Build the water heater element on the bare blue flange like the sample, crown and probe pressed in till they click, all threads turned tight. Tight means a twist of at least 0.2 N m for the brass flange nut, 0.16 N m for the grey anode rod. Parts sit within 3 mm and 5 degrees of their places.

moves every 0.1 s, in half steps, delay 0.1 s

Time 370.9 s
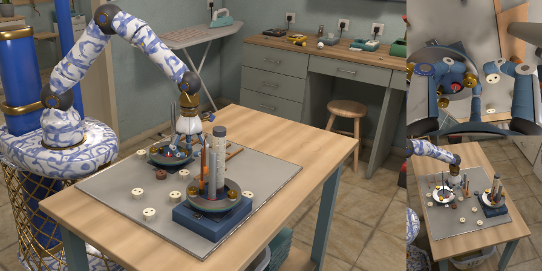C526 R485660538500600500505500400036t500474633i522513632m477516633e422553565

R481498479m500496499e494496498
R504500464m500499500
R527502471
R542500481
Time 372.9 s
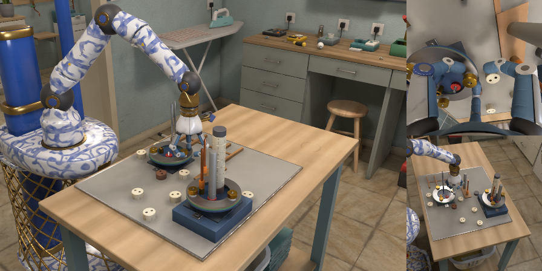C526 R485660538500600500505500400036t500474632i522513632m477516632e423553566

R481500479m500496500
R504498464m500499500
R527500471
R544500482
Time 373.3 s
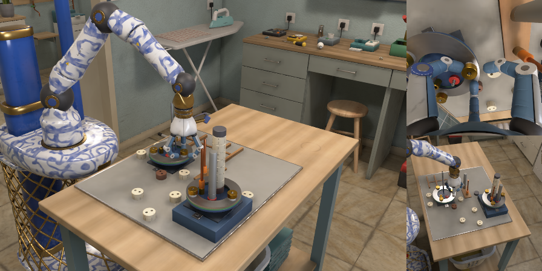C526 R485659534500600500505500400039t500470634i522513632m477513632e423554564

R538502498t500505499
R520500520t500505499
R493498536t500501500
R473498532
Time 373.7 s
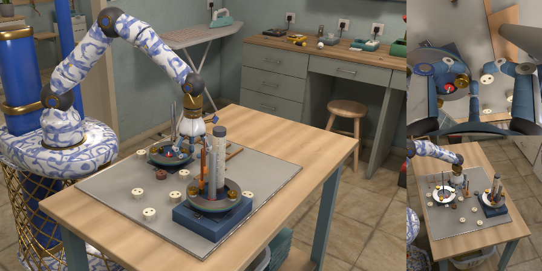C526 R490660537500600500505500400035t500475632i522513632m478514632e426555565

R464498512
R470496495m500496500
R484498491m500495500
Rm500498500
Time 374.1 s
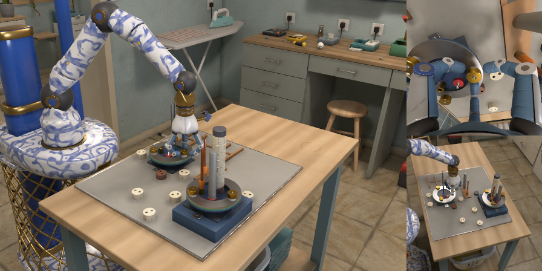C526 R484659537500600500505500400036t500474633i522513632m478514633e422552565

Rm500499500
hold
R500500497
R500502484
R502504473
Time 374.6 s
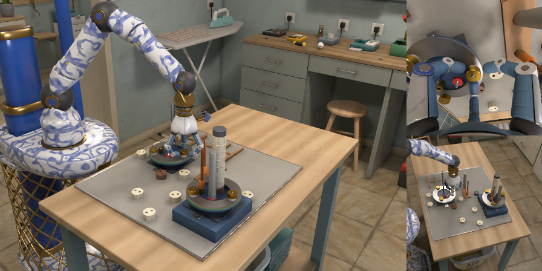C526 R484660536500600500505500400035t500474633i522513632m477513633e422552564

R519504474
R538502480
R537502500t500506498
R520500522t500506498
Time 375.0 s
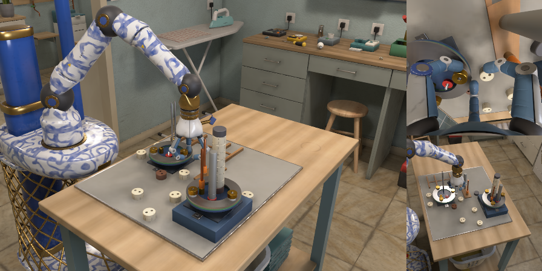C526 R490660533499600500505500400036t500473633i522513632m477513633e427556563

R493498533t500501499
R471500531t500499500
R459500515
R459500499m499497500
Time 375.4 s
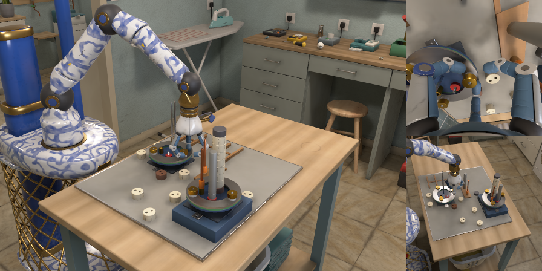C526 R485660538500600500505500400036t500474632i522513632m478516633e423553565

R481500479m500496499
R506500465m500499500
R529500469
R542498481
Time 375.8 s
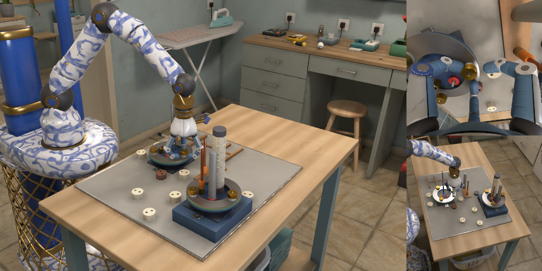C526 R484660534500600500505500400038t500470634i522513632m477513633e422553564

R537502500t500506498
R522500521t500506498
R494498535t500502500
R473498529t500499500
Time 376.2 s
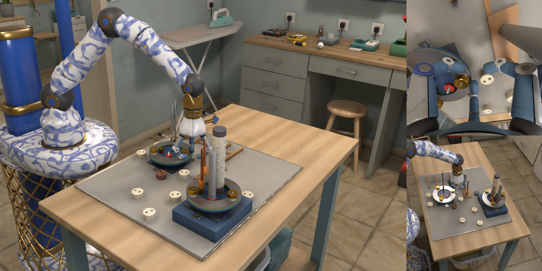C526 R490660536500600500505500400035t500475632i522513632m477513633e427556564

R465496510
R470494495t500499500m499497499
R484496491m499496499
R494498495
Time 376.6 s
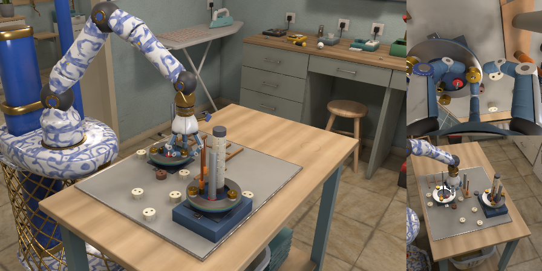C526 R484659537500600500505500400036t500474632i522513632m478514632e422552565

Rm500499500
hold
hold
R500500500507498501500t500502499i497498499m503499499
R500502500513492503500t500501500i499500500m501500500
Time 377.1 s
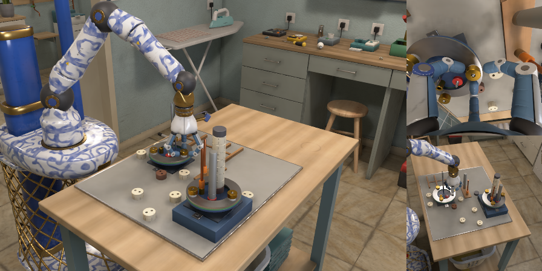C526 R484659537500600500505500400036t500474632i522513632m477513632e422552565

R500502500510480503500t500503499i496498498m504498498
R502500501504470501500t500500501i501501501m500500501
R500500500503478500500
Ri502501501
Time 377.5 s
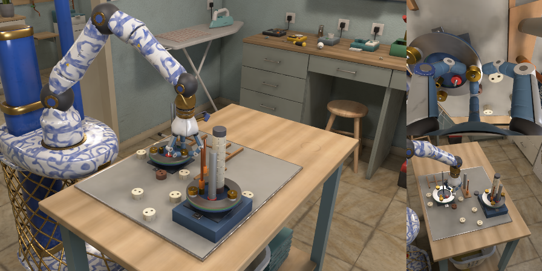C526 R484659537498600506521507402031t500476632i520512632m480512632e423553561

hold
hold
Rt500506500i495497500m505497500
Rt500511500i491494500
Rt500505500i494496500
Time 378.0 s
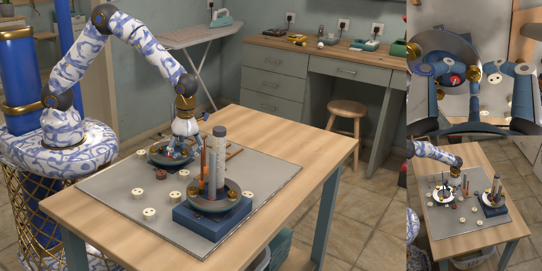C526 R484660537498600507522507403028t500478633i519511633m481511633e423553561

Rt500498499i495497499m505497499
Rt500502497i496498497m505497497
Rt500511493i487493490m514492490
Rt500517489i480489483m520489483
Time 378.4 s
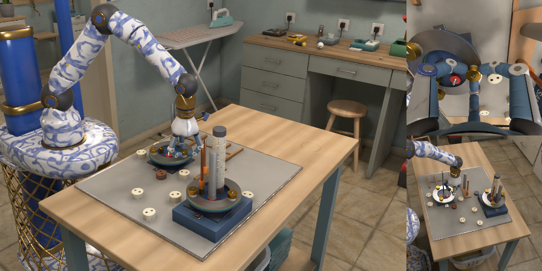C526 R484660537498600507522507403021t500479633i515508633m484509633e423553561

R500498500t500513492i484491488m516491488
R500496500500510500500t500514491i483490486m517491486
R500496500500530500500t500515490i481489484m519489484
R500496500499544502500
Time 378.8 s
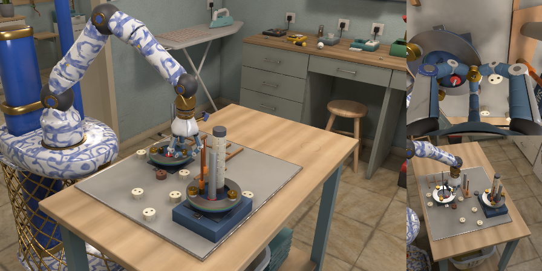C526 R484660537498600507519507402019t500481632i514508632m485508632e423553561

R501496498499548502500e501500517
R501496498500548500500
R500496500498548499500t500516490i480488483m520489483
R500496500500548500500t500517489i479488482m521488482
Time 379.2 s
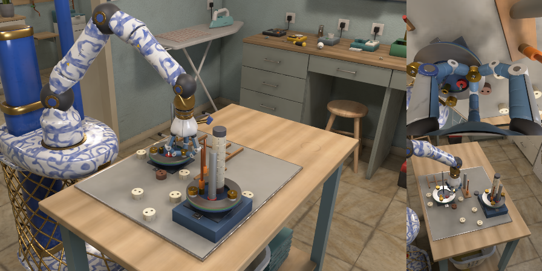C526 R484660537500600507480507402018t500481632i514508631m485508632e423553564

R500496500500548500500
R501496498500548500500t500516489i479487482
R501496498500546500500
R501496498499546502500
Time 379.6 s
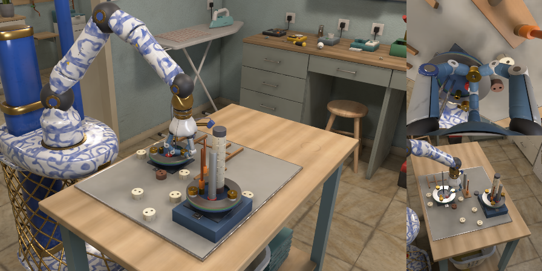C526 R484660537503600507447508416018t500482632i514508631m485508632e423553567

R500496500499548502500
R500496500500548500500
R501496498500548500500
R501496498499536502500
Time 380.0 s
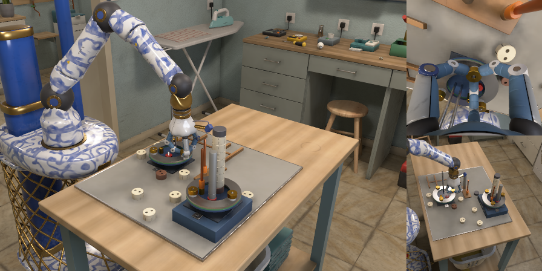C526 R484660537505600506420508440018t500482632i514508631m485508632e423553569

R501496498499518502500
R501496498500504500500i480486482m522488481
hold
hold
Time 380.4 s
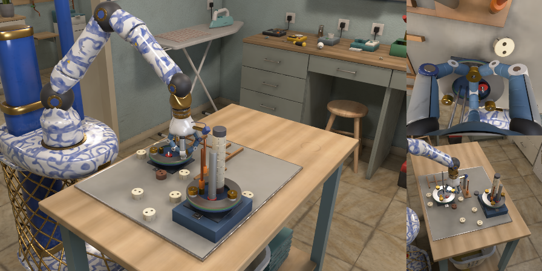C526 R484660537505600505413507451018t500482632i514508631m485508632e423553570

R500500500500500500500
hold
hold
hold
R500498500500492500500t500510494i487491490m514492490
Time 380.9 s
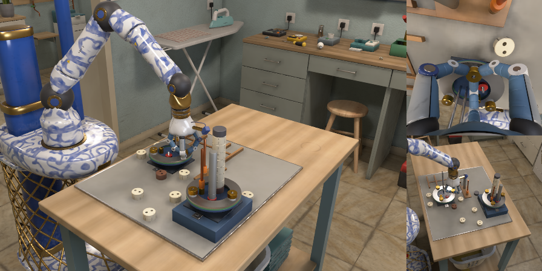C526 R484660537506600505413507451018t500482632i514508631m485508632e423553570

R500496500500484500500t500502499i497498499m503498499
R500496500500474500500t500499500i501500500m500501500
R500498500502462501500t500498500i501500500m500501500
R500500500502438501500t500498499i501500499m499501499
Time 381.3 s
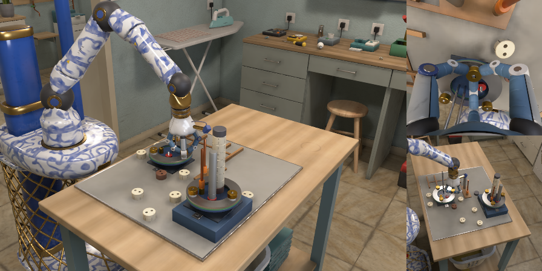C526 R484660537505600505421507439022t500480633i515510633m483508633e422553569

R501500498500416500500t500498499i502500499m499501499
R500500500500408500500m499501499
R500500500500404500500
R500500500500404500500
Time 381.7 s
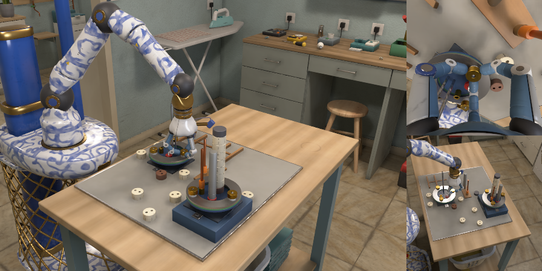C526 R484660537501600507471507405025t500478632i517510632m482509632e423553564

R500500500502412501500i502501500m499501500
R500498500502446501500t500500501i502501501
R498498499501480498500
hold
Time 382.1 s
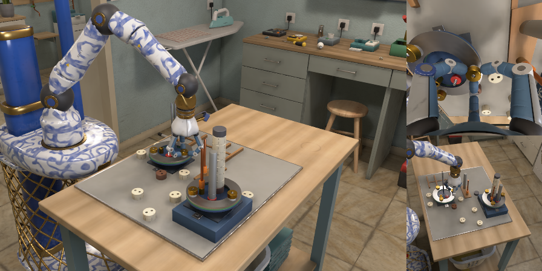C526 R484660537497600507522507403027t500478632i519510632m481510632e423553561

R500500500
Rt500503500i498499500m502500500
R500500500t500505500i496498500m504499500
Rt500505500i496498500m504498501
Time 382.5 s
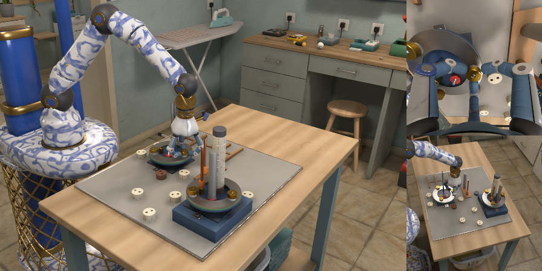C526 R484660537498600507523507403026t500479632i518510633m481510632e423553561

Rt500499500i496498500m504498501
Rt500500499i499500499m500499500
Rt500507496i491495494m508495494
Rt500515491i482490486m517491486
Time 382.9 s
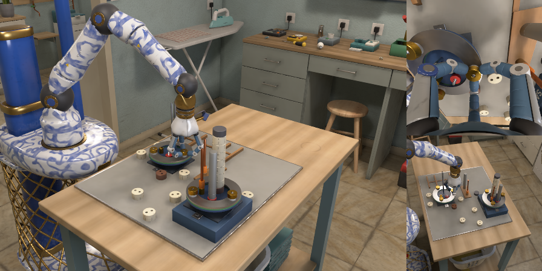C526 R484660537498600507522507403021t500481632i516509633m484509632e423553561

Rt500519487i477487480m522488480
R498498499500504500500t500516489i480488483m520489483
R498498499500520500500t500512492i485490488m516491488
R498498499500538500500t500513491i482489486m517489486
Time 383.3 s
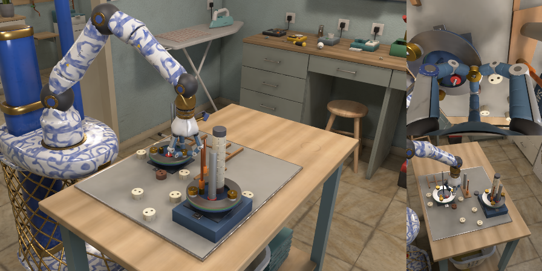C526 R484660537498600507516507402019t500482632i515508632m485509632e423553561

R500498500500546500500t500515490i480488484m519488484
R500498500500548500500t500517488i478488481m521487481
R500498500498548499500t500515489i480488483m520488483
R500498500498548499500t500512492i485491488m515490488
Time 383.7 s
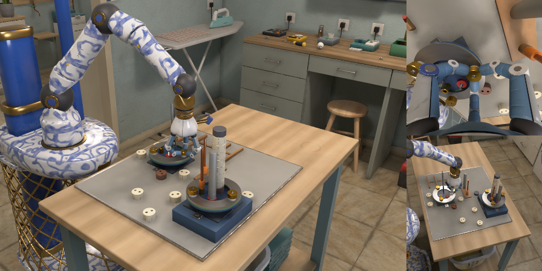C526 R484660537500600507481507402019t500482632i515509632m485509632e423553563

R500498500500548500500
R500498500500548500500i484490487m517490487
R500498500498548499500i485490489m516491488
R500498500498548499500
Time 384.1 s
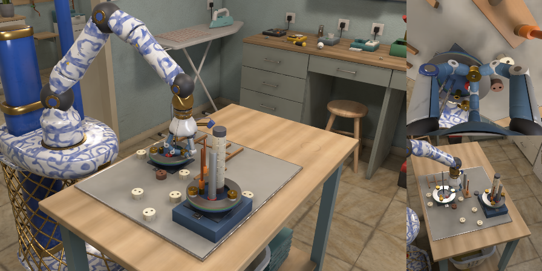C526 R484660537503600507447507416019t500482632i515509632m485509632e422553566

R500498500500548500500
R500498500500548500500i485490488
R500498500500546500500
R500498500499542502500i483490487m517489486
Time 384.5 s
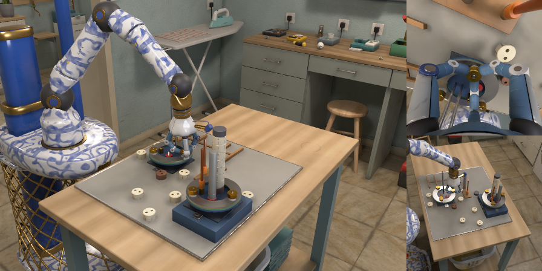C526 R484660537505600506420507440019t500482632i515508632m485509632e422553568

R500498500497528500500i484491488m515490487
R500498500498510499500
Rm516490487
hold
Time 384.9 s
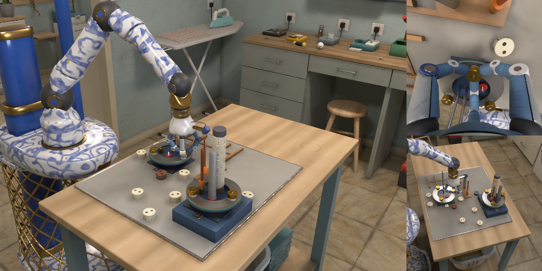C526 R484660537505600505413507450019t500482632i515509632m484509632e422552569

hold
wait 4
R500496500500494500500t500506497i492495495m509495494
R500498500500486500500t500501500i499500500m501500500
R500498500500476500500t500499500i501500500m499501500
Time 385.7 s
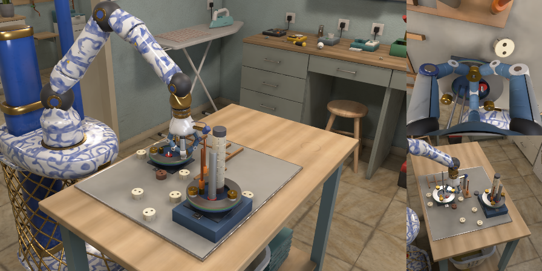C526 R484660537505600505416507446020t500482632i515509632m484509632e422552569

R499498502500464500500t500498500i501500500m499501500
R500500500500440500500t500498499i502500499m498501499
R500500500500416500500t500498499i502501499
R498500499501408498500e501502483
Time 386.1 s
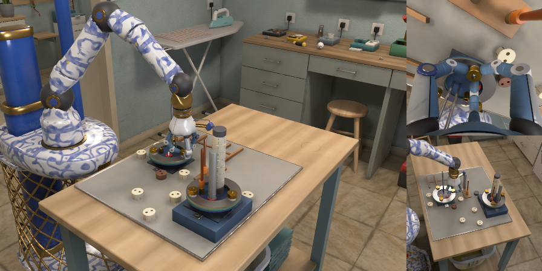C526 R484660537503600506440507421024t500479632i517510632m482510632e422552567

R498498499501406498500
R500498500500404500500
R500500500500410500500i501500501m499501501
R500500500502444501500t500499501
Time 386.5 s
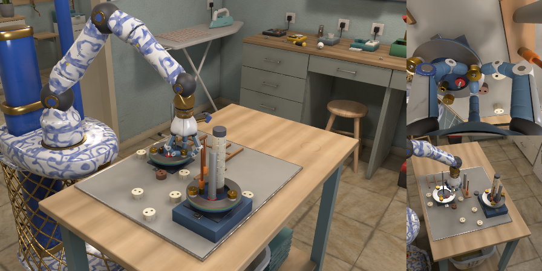C526 R484660537498600506514507401027t500478632i518511632m481510632e422553562

hold
R500500500500498500500
hold
Rt500503500i497499500m502499500
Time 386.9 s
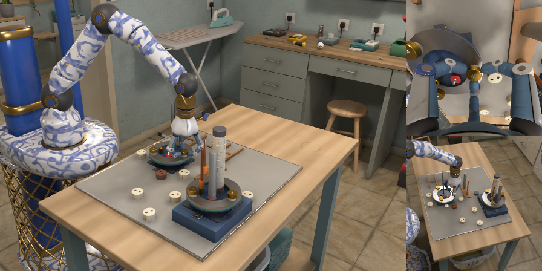C526 R484659537497600506522507403028t500477633i519511633m481511633e423553561

Rt500506500i495497500m504497500
hold
Rt500499500i495497500m504497500
Rt500502498i495497497m504498498
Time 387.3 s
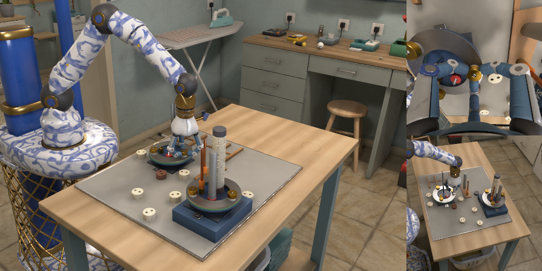C526 R484659537497600506522507403022t500480633i516509634m484509633e423553561

Rt500510493i486492489m513493490
Rt500517488i479488481m520489482
Rt500518487i477487479m522488480
R500498500500504500500t500517488m522488481
R500498500500520500500t500517489
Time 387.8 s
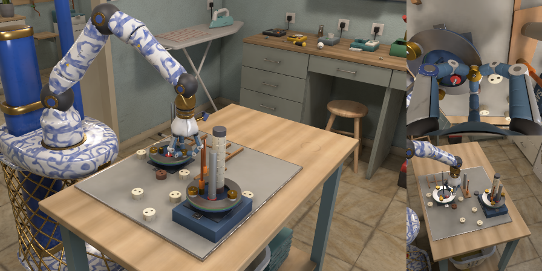C526 R484660537497600506521507403019t500482632i514509632m485509632e423553561

R500498500500538500500
R500498500500546500500i478486480
R500498500498548499500
R500498500498548499500
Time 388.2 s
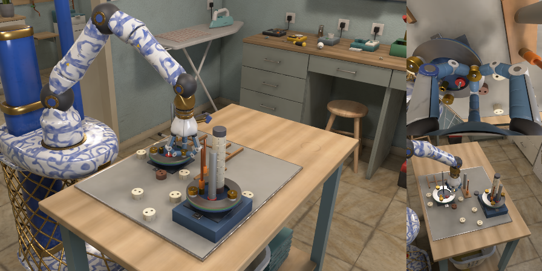C526 R484660537499600507490507401019t500482632i514509632m485509632e423553563

R500498500500548500500
R501498498500548500500
R500498500498548499500
R500498500498548499500
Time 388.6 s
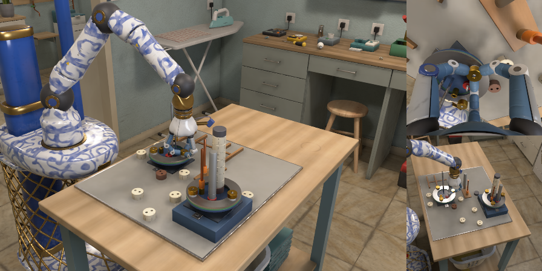C526 R484660537502600507455507411019t500482632i514509632m485509632e422553565

R501498498500548500500
R501498498500548500500
R500498500498548499500
R500498500498546499500
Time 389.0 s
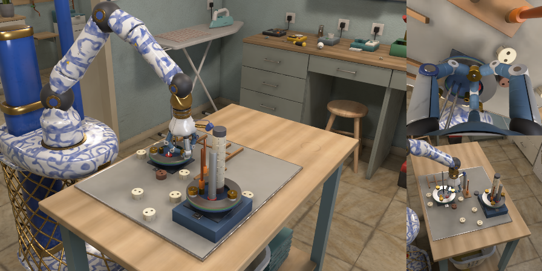C526 R484660537505600506426508434019t500482632i514509632m485509632e422552568

R501498498499542502500
R501498498499528502500
hold
hold
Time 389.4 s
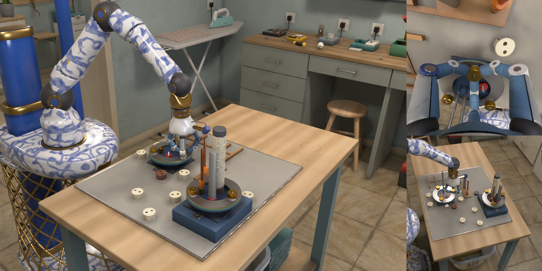C526 R484660537505600505413507451019t500482632i514509632m485509632e422553570

R498498499500492500500t500512492i483488486m517490487
R498498499500486500500t500504497i493495496m507496496
R500498500500476500500t500499500i500500501m500501500
R500498500500462500500t500499500i501501500m499501500
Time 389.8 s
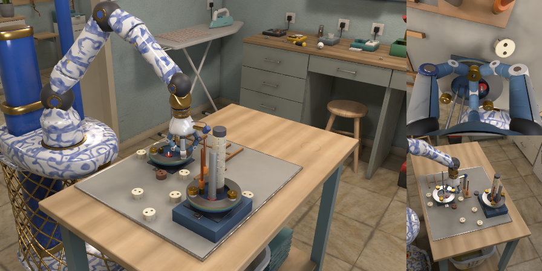C526 R484660537505600505418507442020t500481632i515510633m484508632e422552569

R500498500500438500500t500499500i502501500m499502500
R500500500500416500500t500498499m499502499
R500500500501406498500t500497499i502500499m498502499
R500500500501406498500i502500499m499501500
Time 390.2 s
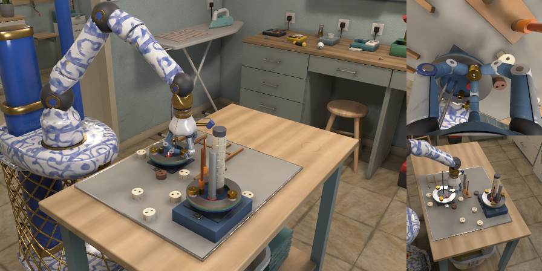C526 R484660537501600507463507407025t500479632i517511633m482511632e422553564

R500500500500406500500t500499500
R498500499500412500500t500500501i502501500
R498500499502446501500i501500500m499500500
R500498500502480501500
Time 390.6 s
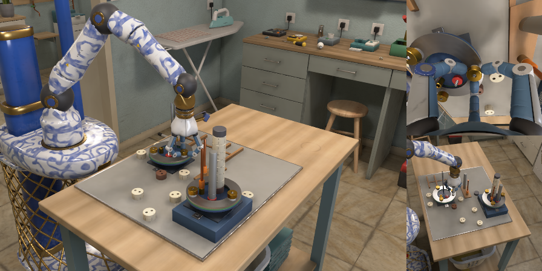C526 R483660537498600507519507402028t500478632i519511632m482511632e422553561

hold
hold
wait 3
R500502500
hold
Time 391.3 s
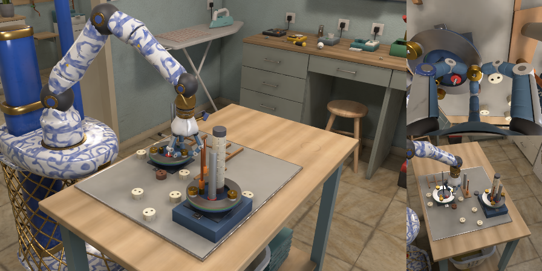C526 R483660537497600507522507403028t500478632i519511632m481511632e423553561

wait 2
Rt500505500i496497500m504498500
hold
Ri496498500
Rt500499500i501500500m504498501
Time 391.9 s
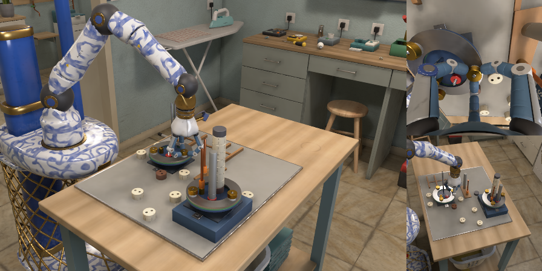C526 R484660537497600507522507403023t500481633i517510633m483510632e423553561

Rt500502498i495497497m504498498
Rt500510494i486492490m513493491
Rt500513491i481490486m516491486
Rt500512492i483490487m515491488
R498498499498510499500t500511493i484491488
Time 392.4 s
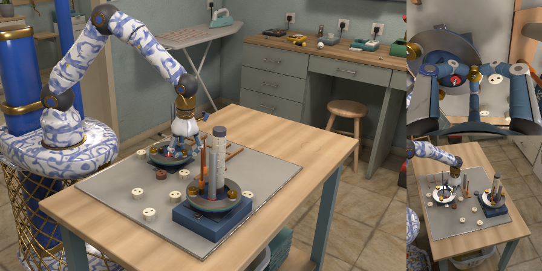C526 R484660537497600507522507403019t500482632i516508632m485509632e423553561

R498498499498530499500
R498498499500544500500
R498498499501548498500t500513492i481491486m517490486
R498498499501548498500t500515490i479490484m519489483
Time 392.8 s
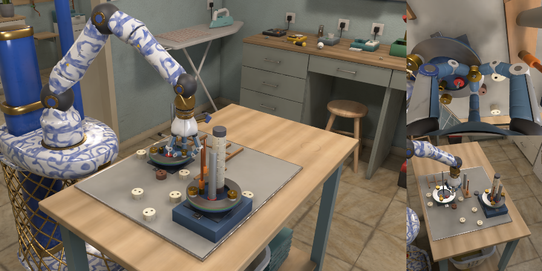C526 R484660537499600507494507400019t500482632i516508632m485509632e422553562

R500498500500548500500t500516489i478489482m521488481e501500517
R498498499500550500500
R498498499500548500500
R498498499498548499500t500514490i480490484m519488483
